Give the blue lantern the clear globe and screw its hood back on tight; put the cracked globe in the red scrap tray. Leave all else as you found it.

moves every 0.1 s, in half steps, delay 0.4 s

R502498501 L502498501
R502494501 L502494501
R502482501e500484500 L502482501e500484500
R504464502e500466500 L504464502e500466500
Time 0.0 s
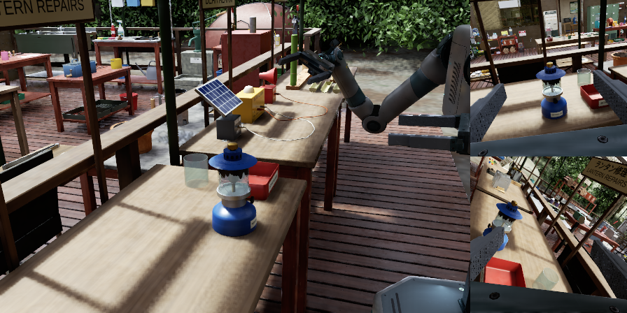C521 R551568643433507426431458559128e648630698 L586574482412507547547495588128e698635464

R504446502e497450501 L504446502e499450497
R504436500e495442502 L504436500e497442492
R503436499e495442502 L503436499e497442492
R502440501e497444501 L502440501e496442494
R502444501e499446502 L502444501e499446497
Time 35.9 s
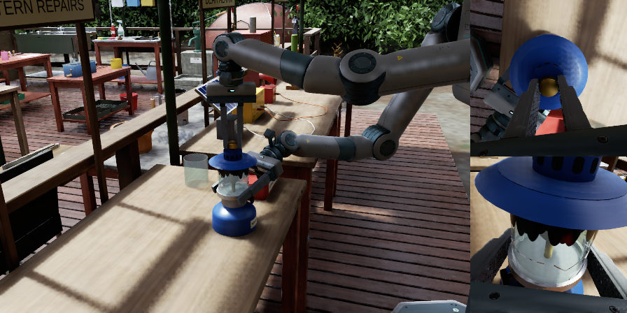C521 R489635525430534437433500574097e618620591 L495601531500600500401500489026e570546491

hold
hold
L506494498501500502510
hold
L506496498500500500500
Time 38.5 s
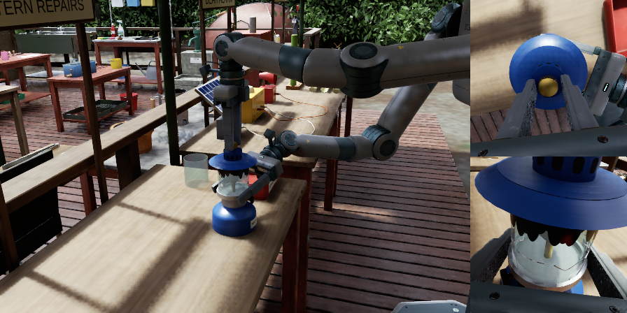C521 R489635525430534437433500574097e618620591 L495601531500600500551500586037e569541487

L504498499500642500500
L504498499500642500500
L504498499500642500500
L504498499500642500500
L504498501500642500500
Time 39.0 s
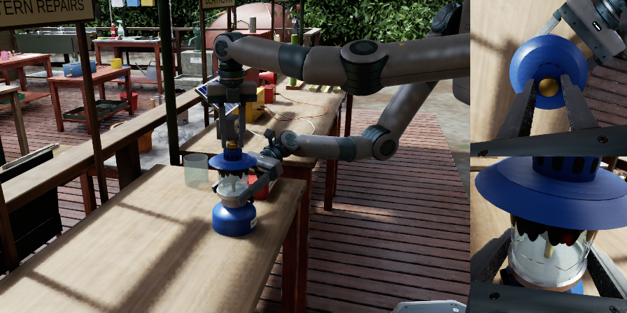C521 R489635525430534437433500574097e618620591 L495601531500600500600500499037e568540487

L504498501498644501500
L504498501500640500500e501498512
L504498499500606500500
L504498499500560500500
hold
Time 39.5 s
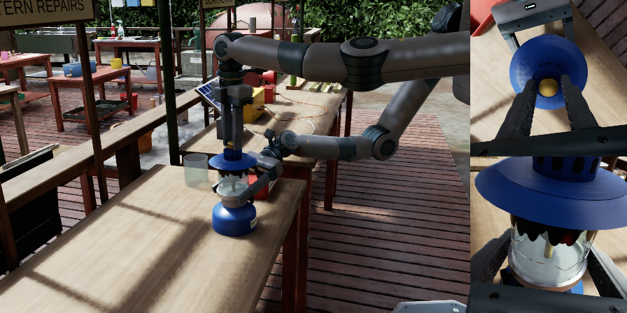C521 R489635525430534437433500574097e618620591 L495601530500600500550500413037e568538486

L504498501500506500464
hold
hold
hold
L504498499500496500500
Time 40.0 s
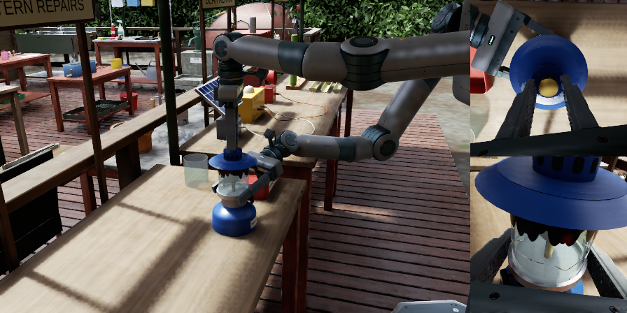C521 R489635525430534437433500574097e618620591 L495601531500600500484500401037e568537486

L504498499500462500500
L504498499500416500500
L504496499500380500500
L504496499500364500500
L504496499500360500500
L504496501500358500500
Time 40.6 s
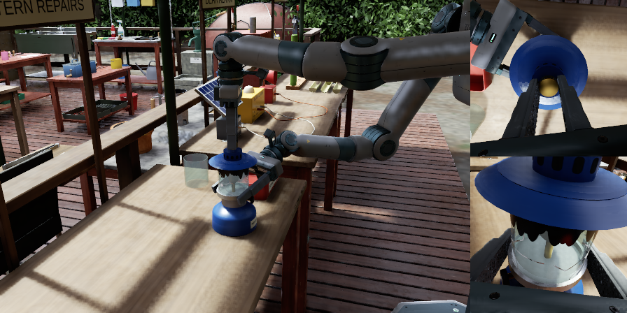C521 R489635525430534437433500574097e618620591 L495601531500600500495500400027e568537486

L504494501500358500500e504510515
L504494501500358500500
L504494499500358500500
L504494499501356502500
L504494499501356502500
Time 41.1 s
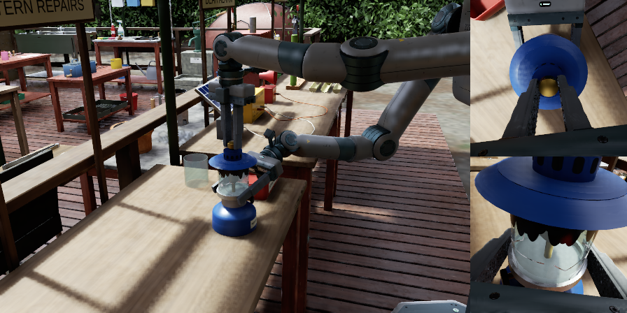C521 R489635525430534437433500574097e618620591 L495601531500600500581500441027e568538487

L504494499501356502500
L504494499500358500500
L504494501500358500500
L504494501501358502500
L504494501501358502500e502510516
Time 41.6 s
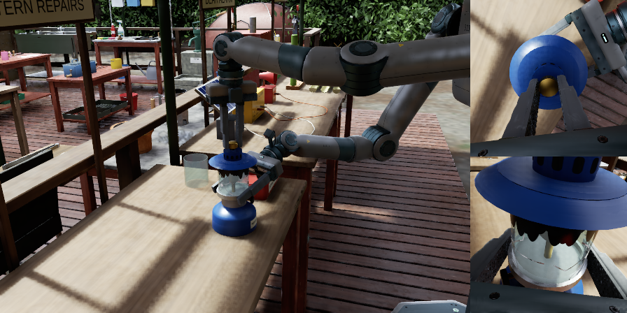C521 R489635525430534437433500574097e618620591 L495601531500600500591500541027e568540487

L504494499501358502500
L504494499500358500500
L504494499500358500500
L504494499500356500500
L504494499500356500500
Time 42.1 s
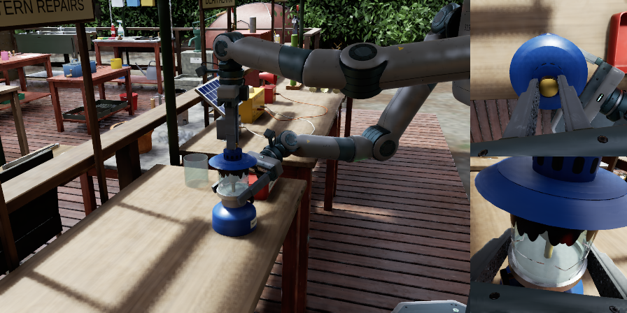C521 R489635525430534437433500574097e618620591 L495601531500600500511500599027e569542488

L504494499500358500500
L504494499500358500500
L504494499500358500500e505506517
L504494499500356500500
L506498500500360500500
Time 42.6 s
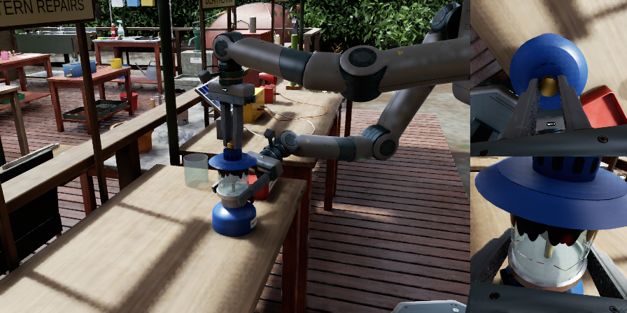C521 R489635525430534437433500574097e618620591 L495600531500600500419500559027e569544489

L506498500500396500500
L504494501500440500500
hold
hold
hold
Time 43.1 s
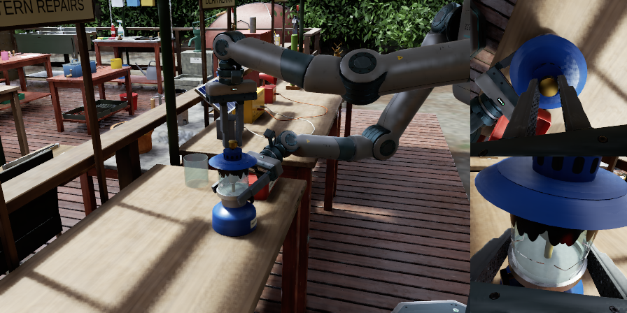C521 R489635525430534437433500574097e618620591 L495600531500600500408500461027e570546491

hold
R502498499500500500517
hold
hold
L506496498
R507494504 L506492498
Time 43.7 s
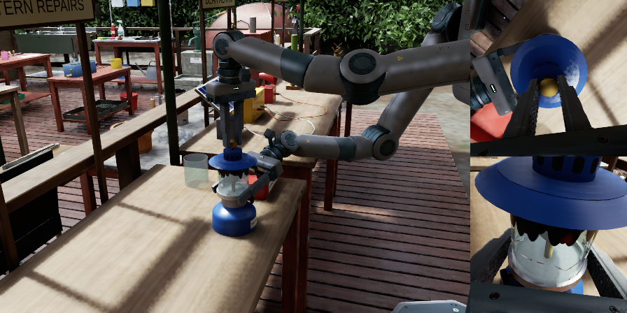C521 R489635525430534437433500574097e618620591 L495599531500600500416500446027e570546492

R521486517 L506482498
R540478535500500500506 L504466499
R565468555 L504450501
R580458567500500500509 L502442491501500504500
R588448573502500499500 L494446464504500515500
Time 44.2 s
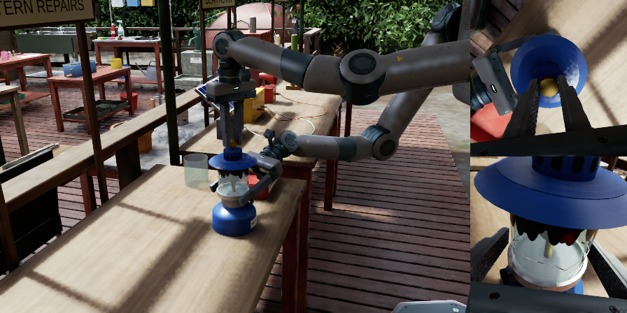C521 R489635526430534437433500574114e618620591 L495599531500600500416500446027e570546491

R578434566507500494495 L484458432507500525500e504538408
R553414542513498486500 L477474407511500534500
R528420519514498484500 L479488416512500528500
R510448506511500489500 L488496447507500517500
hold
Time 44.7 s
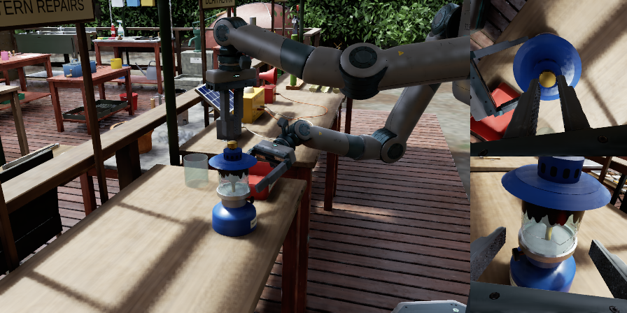C521 R503627539430535438433500575123e631627601 L494589528495600501416496446000e569545483

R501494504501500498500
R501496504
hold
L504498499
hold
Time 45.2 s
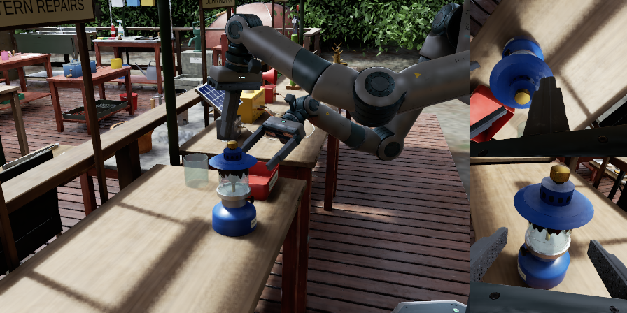C521 R508616542433545441433500575118e626625603 L490587515480598507417487445000e571553470

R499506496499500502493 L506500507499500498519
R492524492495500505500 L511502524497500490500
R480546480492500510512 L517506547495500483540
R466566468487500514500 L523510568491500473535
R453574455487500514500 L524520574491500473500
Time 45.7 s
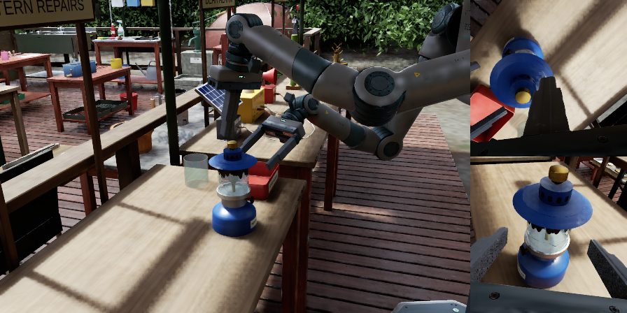C521 R508616543434545440433500574118e626625603 L490587516480598506417487445000e571553470

R439564444491502511496 L523532560492500477500
R436548441495502505491 L516542537494498487491
R444532445 L511546516
R454522454500500500494 L507544502499500498497
R465514462 L506536498
